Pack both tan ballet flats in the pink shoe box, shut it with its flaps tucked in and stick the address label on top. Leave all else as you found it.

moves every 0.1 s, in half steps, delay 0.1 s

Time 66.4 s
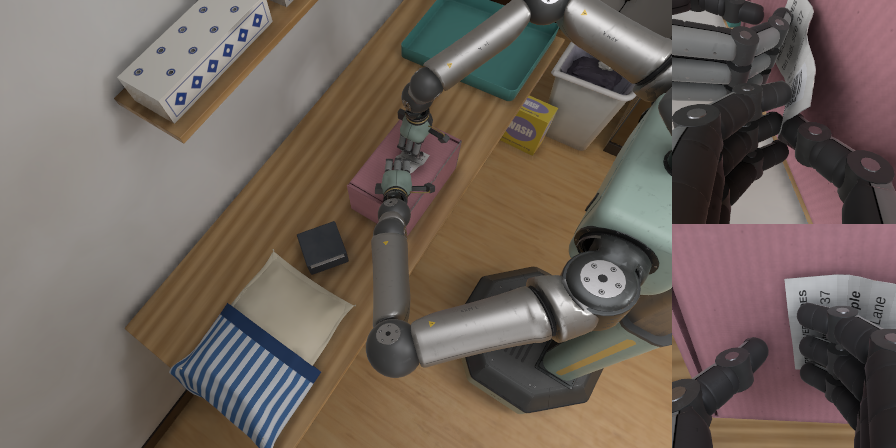C564 R527777441504599509441510420021t500480645i523518647m500518646r477518647e590672452 L514772421510550586495587450000t500506644i523495646m500493647r477498645e504707287

R506510501i500501500
hold
Rm500501501
Ri500502501r500502501
Ri500503501 Lt500496498m500508497
Lt500499499m500503499
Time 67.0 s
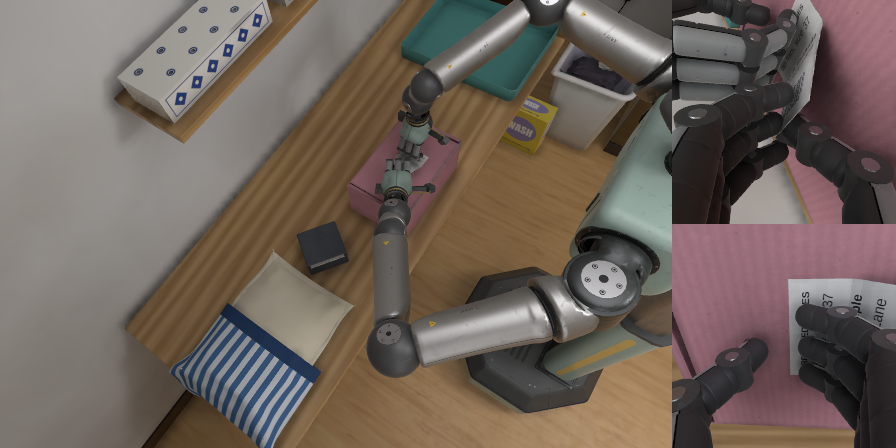C564 R527778441503600509441509420020t500480645i523517646m500517646r477517646e590672452 L514772420510550586495587450000t500507645i523497645m500493647r477498645e504707287

Lt500501500m500499500
Rm500502502r500503502 Li500499500r500499500
Ri500503502 Lt500501500i500498500m500499500r500498500
Ri500504502 Lt500501500m500499500
R506508501 Lt500503500i500496500m500497500r500496500
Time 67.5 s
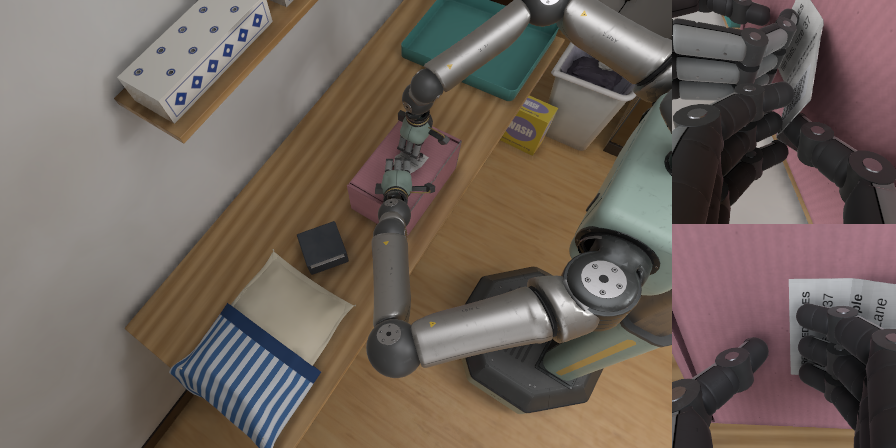C564 R527778441503600509441509420020t500480645i523517646m500517646r477517646e590672452 L514772420510550586495587450000t500508645i523496645m500491647r477497645e504707287

Rr500504501 Lt500508500i500492501m500494500r500492501
Rm500502501 Lt500510499i500491501r500491501
Lt500510499r500492501
Lt500508500i500496501r500495501
Ri500504501 Lt500506500m500499499
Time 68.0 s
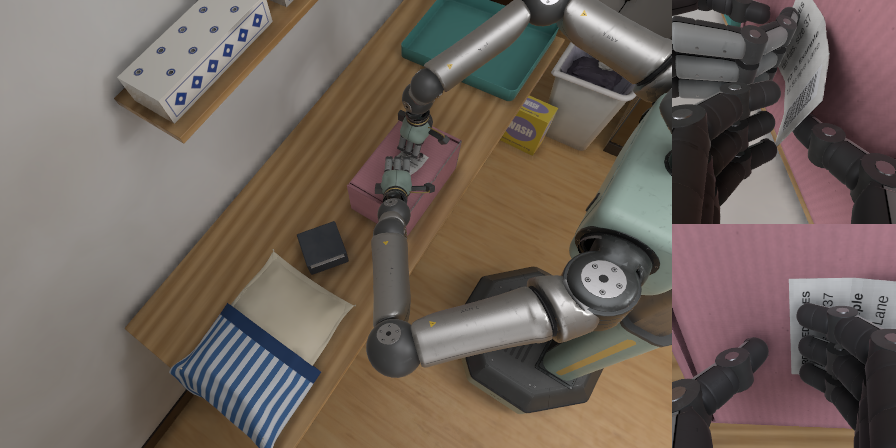C564 R527777441503600509441509420020t500480645i523517647m500517647r477518647e590672452 L514772421510550586495587450014t500517644i523487646m500486647r477487646e504707287

Rm500503501
Lt500501500i500499500
Lt500499500
Lt500498500
Lt500497500
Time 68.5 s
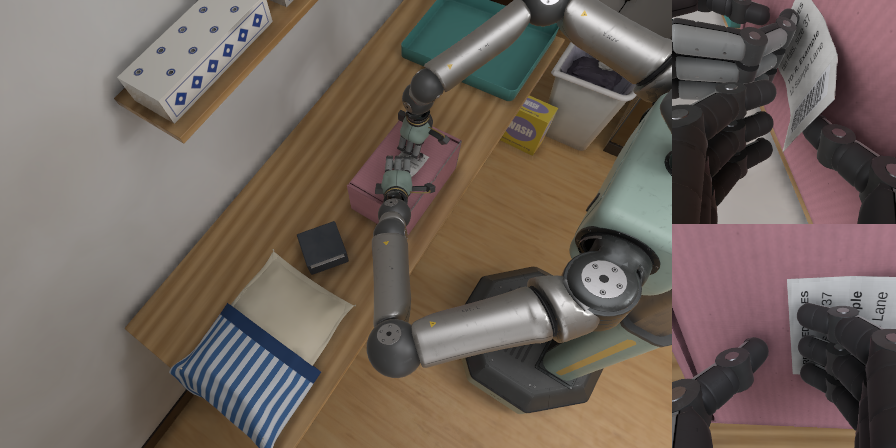C564 R527777441503600509441509420020t500480645i523518646m500517646r477518646e590672452 L514772420510550586495587450018t500521644i523485646m500485646r477486646e504707287

L502498499t500497501
L501498497t500497501
Rm500504502 L501498497t500497501
L501498497
Ri500504502 L502498496t500497500
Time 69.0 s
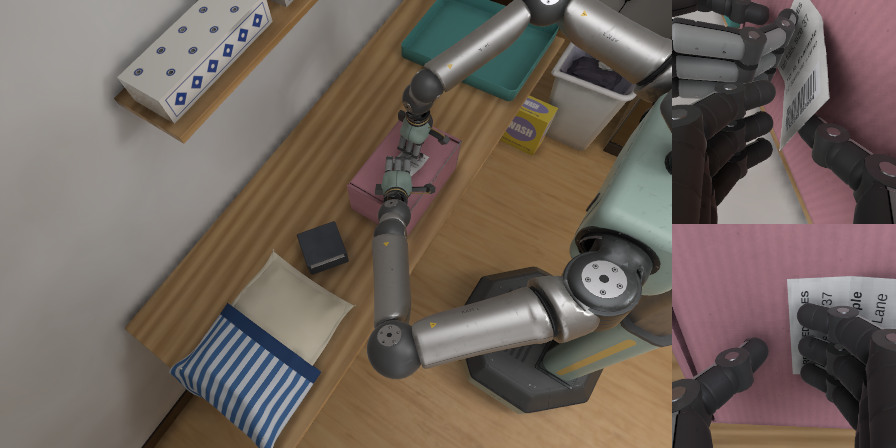C564 R527777441503600509441509420020t500480645i523518646m500517647r477518646e590672452 L514772420510550586495587450015t500518646i523485646m500485646r477486646e505707286

L501498494
L500498493
Ri500504501m500504501 L502498492t500498498
L499498491
Ri500504501 L499498491t500498498
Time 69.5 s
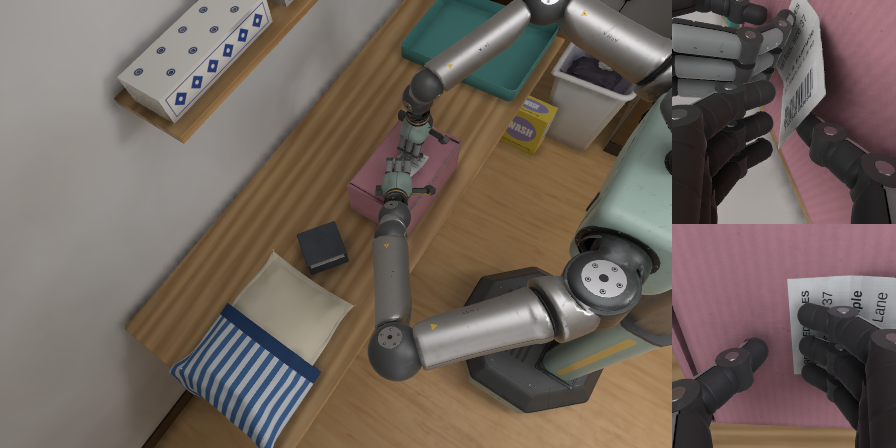C564 R527777441503600509441509420021t500480645i523519647m500518647r477519647e590672452 L514772418510550586495587450014t500517646i523485646m500485646r477486646e505707285

L500498493
L500498493
L499496491
Ri500502501r500501501 L501496490
Rm500502501
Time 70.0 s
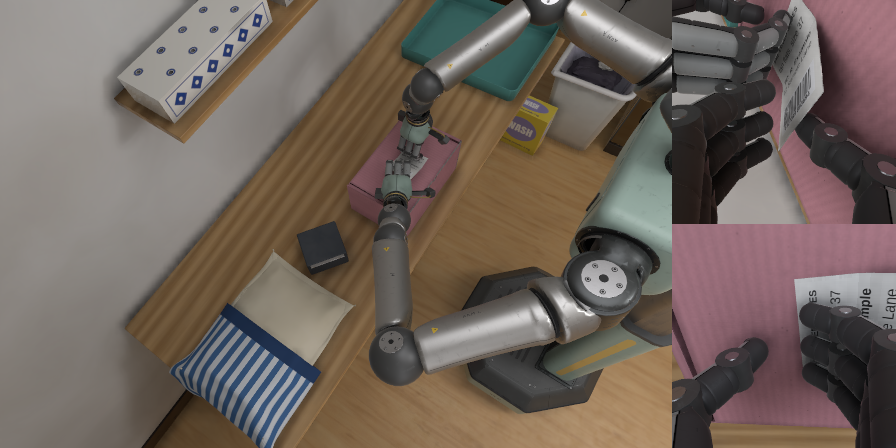C564 R527777441503600509441509420022t500480645i523519647m500519647r477519647e590672452 L514772417510550586495587450014t500517645i523485646m500485646r477486646e505707283

L499498496
Ri500502501r500501501 Lt500498499
Rm500502501
hold
R504510499 Lt500500501
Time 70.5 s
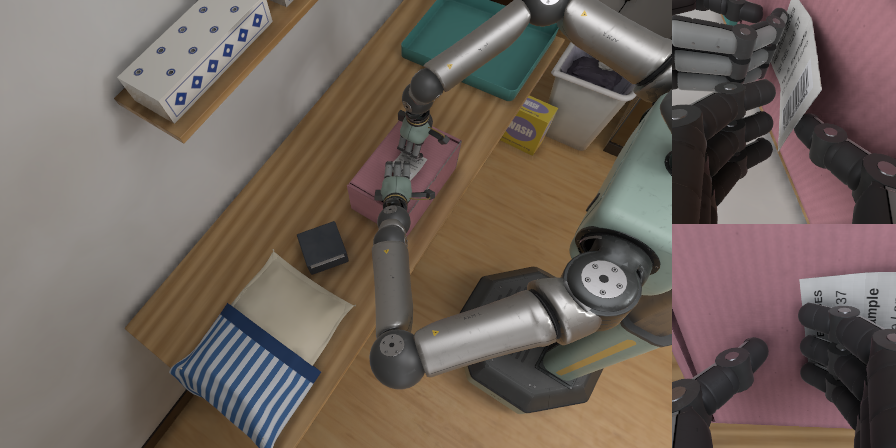C564 R527777441503600509441509420021t500480645i523518647m500519647r477518647e590672452 L513772416510550586495587450013t500516644i523485646m500485646r477486646e506707282

R502510496i500502501m500502501 Lt500501501
R499510491m500502501
R497510488 Lt500501500
R495508484r500505502
R493508483i500506502m500506502r500507502
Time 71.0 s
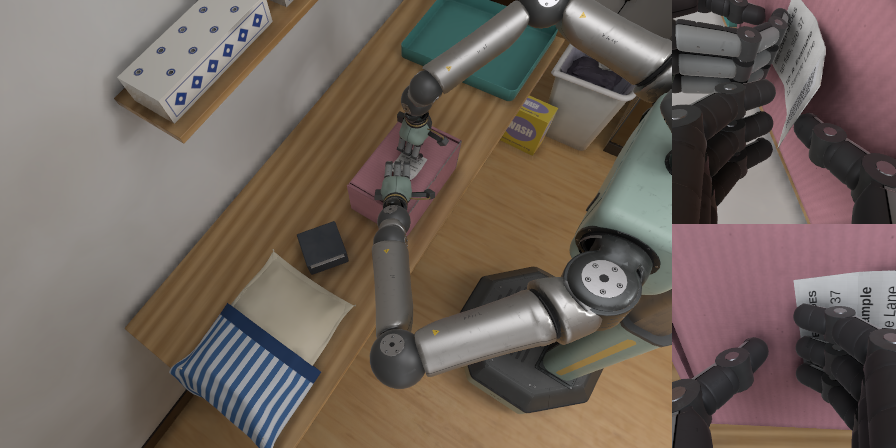C564 R526778440503599510440510420017t500480645i523515646m500515645r477514646e588673450 L513772416510550586495587450014t500516645i523485646m500485646r477486646e506707282

R496508486i500507502r500508502
Ri500508503m500507503r500509503
Rm500507503r500509503
Ri500509503m500508503r500510503
hold
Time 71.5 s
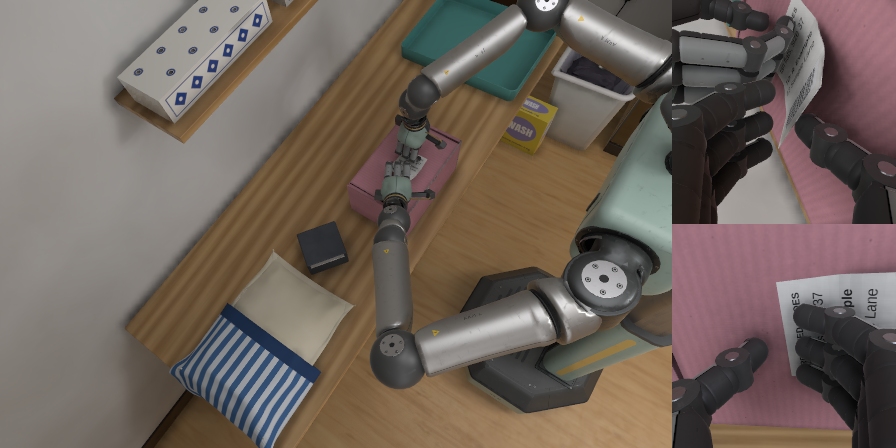C564 R525778438503599510440510420018t500480645i523516646m500516646r477515646e588673449 L513772416510550586495587450014t500517645i523485646m500485646r477486646e506707282

R499510496i500509502m500508502r500510502 L502500499
Rm500509502r500510502 L502498496
R498510494i500509502r500510502 L501498494
R499510491i500509503m500509503 L499498496
R499510491 L498500494
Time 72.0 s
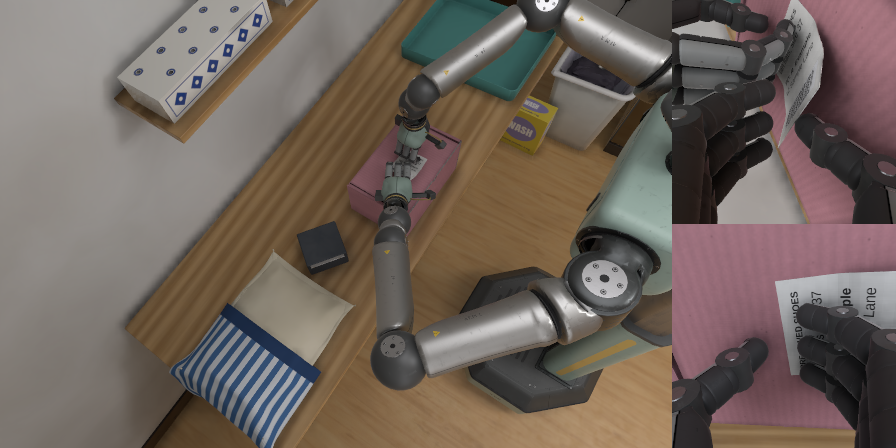C564 R525778438503599510440510420020t500480645i523518646m500517646r477518646e587673449 L513772415510550586495587450014t500517645i523485646m500485646r477486646e506706281

R499510491 L500498493
R498510489 L502498492
R498510489 L502498492
Rm500508502
Rr500506502 L501500497
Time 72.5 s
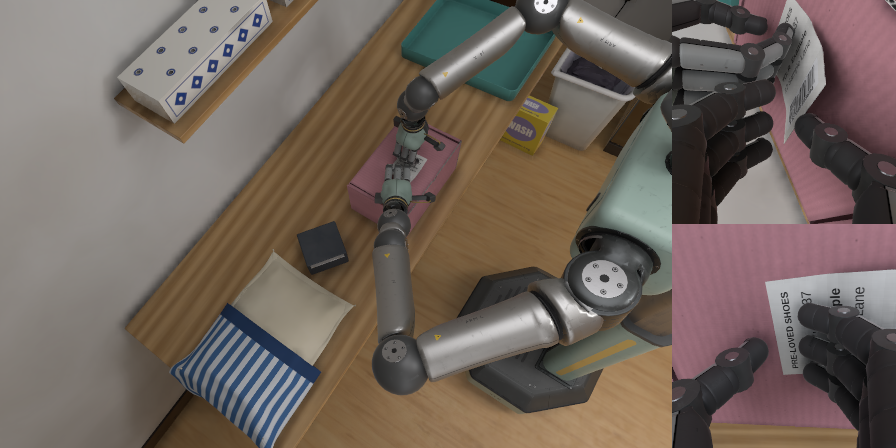C564 R524777436503599510440510420020t500480645i523518647m500518647r477520646e586674448 L513772413510550586495587450014t500517645i523485646m500485646r477486646e506706279

R501512494
Rm500508502r500505503
Rr500505503 L500498500
R496510486r500505503 L498496487
R493512478499496498500r500505502 L499494472t500502500i500498500m500498500r500497500
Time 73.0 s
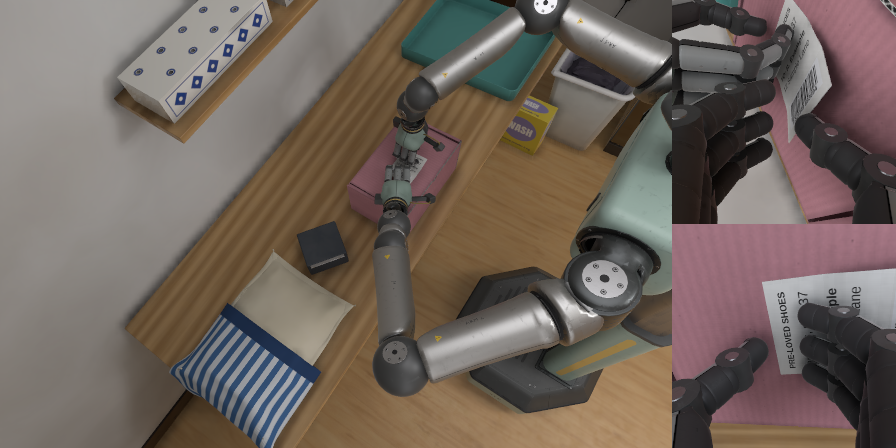C564 R523777436503599510440510420022t500480645i523518647m500519647r477518647e586674447 L513772412510550586495587450014t500517645i523485646m500485646r477486646e507706278

R490512473 L498492461t500506500i500494500m500495500r500494500e511488466
R490510473502496499500 L495488453t500509500i500491500m500491500r500491500e514482460
R489510472i500508502r500507502 L495476441t500511500i500489500m500489500r500489500
R489510472500496500500 L495464434t500512500i500488500m500488500r500488500
R489512472 L493454431t500512500i500488500m500488500r500488500
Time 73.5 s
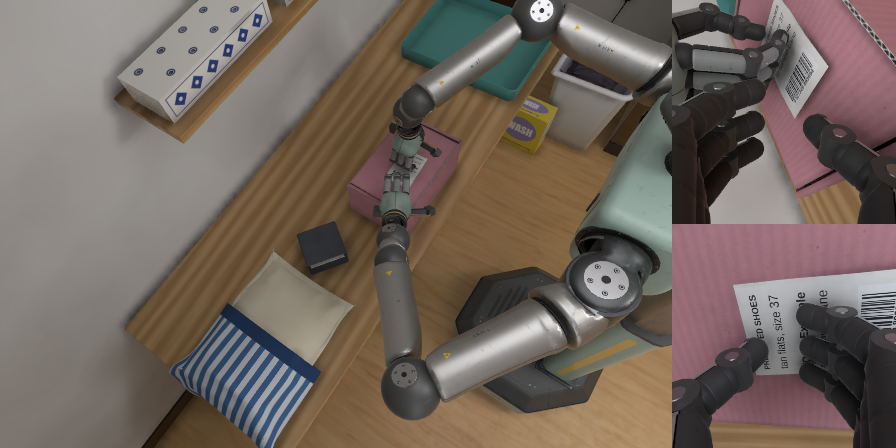C564 R520777430503599510442510419021t500480645i523518647m500518646r477517647e583675442 L512767399510550586495587450032t500525645i523476646m500476646r477476647e513702264

R490510473499496498500m500507502r500507502 L496452431t500513500i500488500m500488500r500488500
R490510473m500506502 L496448436
R491510475500498500500r500508502 L495448441t500506500
R491510475500496500500 L497456452
R491510475 L499468465
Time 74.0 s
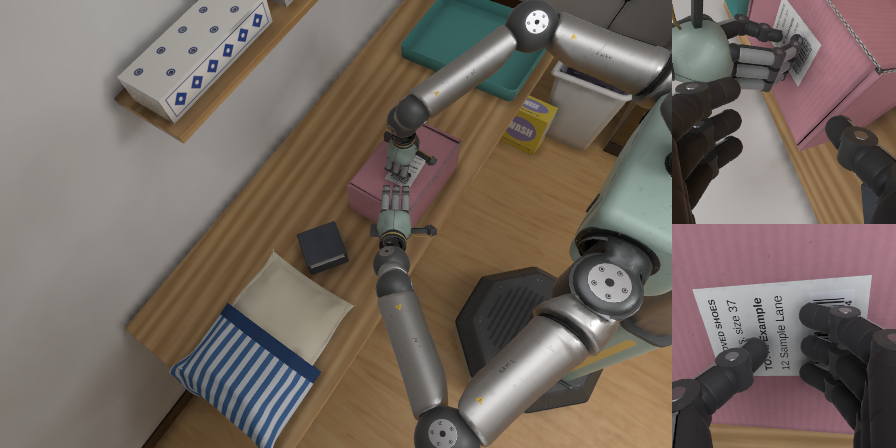C564 R517777424503599510444510418022t500480645i523519647m500519647r477518647e580676437 L509754381509550586495587451058t500539645i523463646m500463646r477463647e526699246

R489510476m500505502e485506469 L498484482
R490510478500496500500 L499494496
R495510484i500506502
Rm500505502
hold
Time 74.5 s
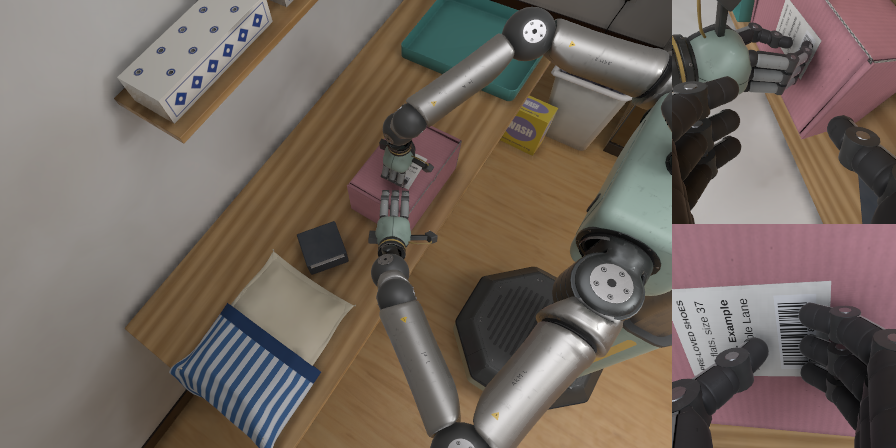C564 R514777420503599510446510416021t500480645i523519647m500518647r477518647e578676433 L509751378510550586495587450059t500539645i523462646m500462646r477462647e527698244

hold
R506490498t500499500i500508502m500507502r500509502
R511468502t500495500i500512502m500512502r500513501
R523444513t500492500i500509499m500509499r500510499
R540434524t500489500m500507498
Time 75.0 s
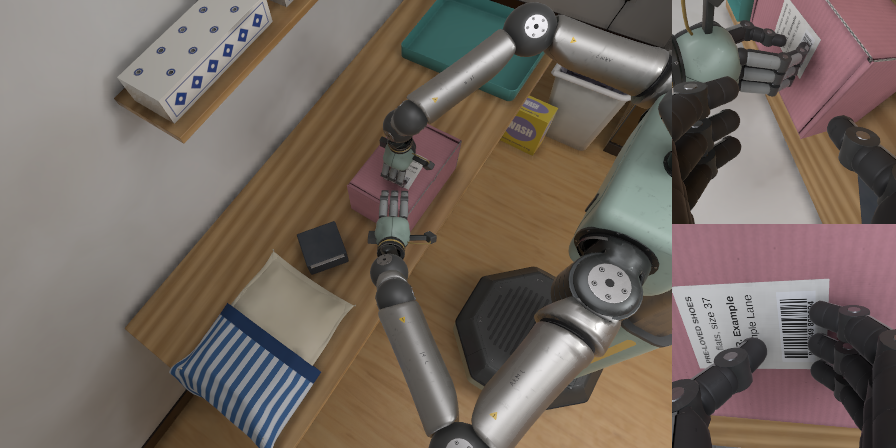C564 R516771420503599510447510416033t500477645i523528648m500528648r477529648e581671435 L508751378510550586495587450059t500539645i523462646m500462646r477462647e528698244

R549436535t500489500i500505498m500506498r500504499
R554444539m500504499
R558450541
R561454542i500501500e549462542
R562458543e552464540
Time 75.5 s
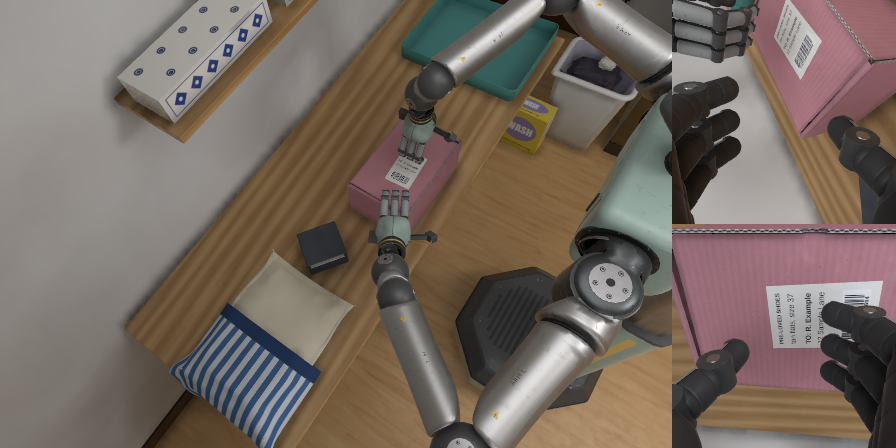C564 R530756431502599510447510416049t500466645i523533646m500533646r477533647e594659449 L509751378510550586495587450059t500539645i523462646m500462646r477462647e528698244

R562462543
R552472535
R538480525
R520490513
R508496504
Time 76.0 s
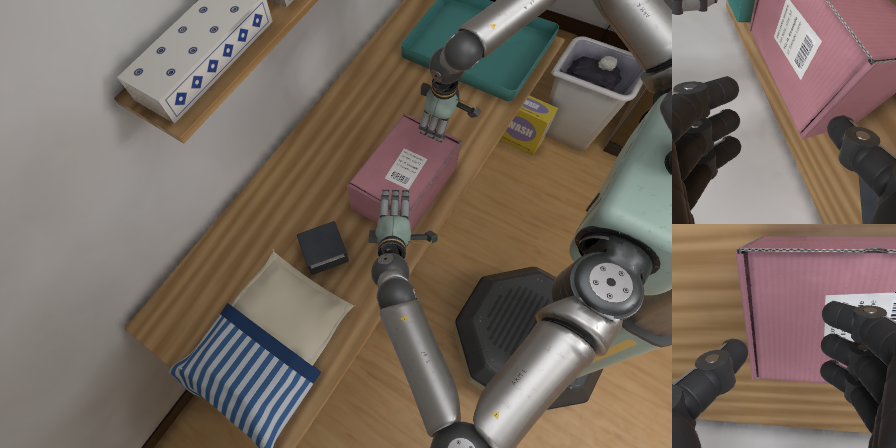C564 R541750439502599510447510416049t500466645i523533647m500533646r477533647e606654458 L509751378510550586495587450059t500539645i523462646m500462646r477462647e528698244

hold
hold
R504500499
hold
hold
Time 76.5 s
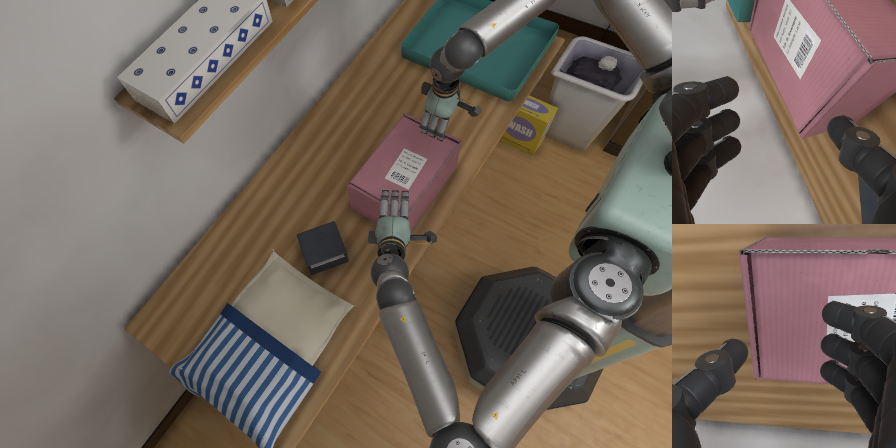C564 R541750439503599510447510416049t500466645i523533647m500533646r477533647e606654458 L509751378510550586495587450059t500539645i523462646m500462646r477462647e528698244

hold
hold
L503498501
hold
hold
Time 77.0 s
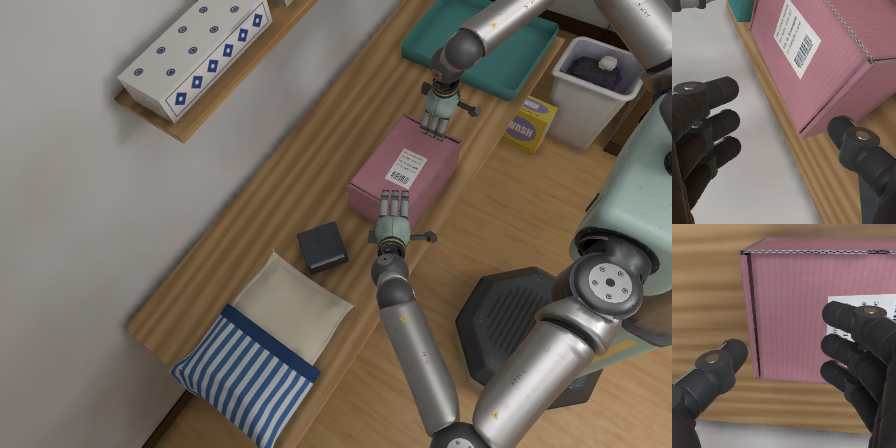C564 R541750439503599510447510416049t500466645i523533647m500533646r477533647e605654458 L509751378510550586495587450059t500539645i523462646m500462646r477462647e528698244

hold
hold
hold
hold
hold
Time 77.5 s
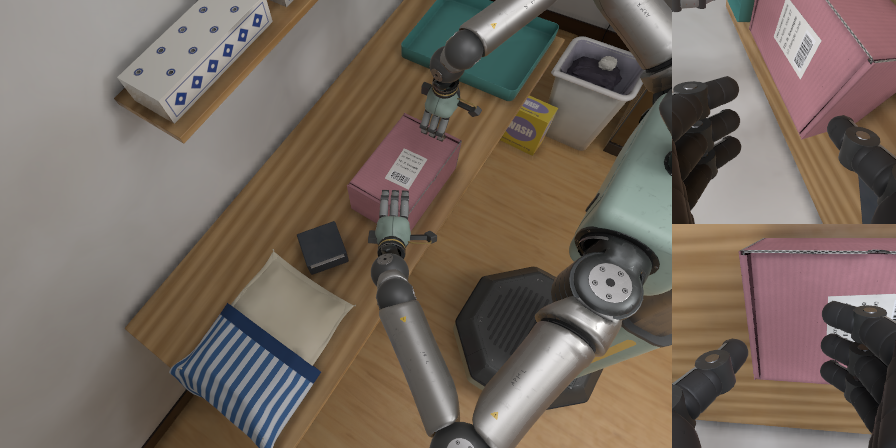C564 R541750439503599510447510416049t500466645i523533647m500533646r477533647e605654458 L509751378510550586495587450059t500539645i523462646m500462646r477462647e528698244

done
